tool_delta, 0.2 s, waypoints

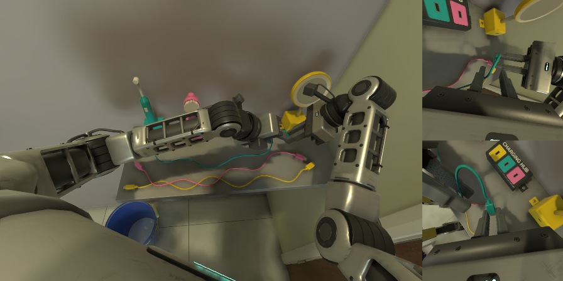R 235 420 339, -46 87 18, 35 -1 94, 15. L 182 397 316, 74 62 26, 67 -70 -24, 32. Base. Camera 513, 0 79 61, 100 0 0

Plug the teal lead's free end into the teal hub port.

R500500500500500500485 L500503502498500500500 B500500500
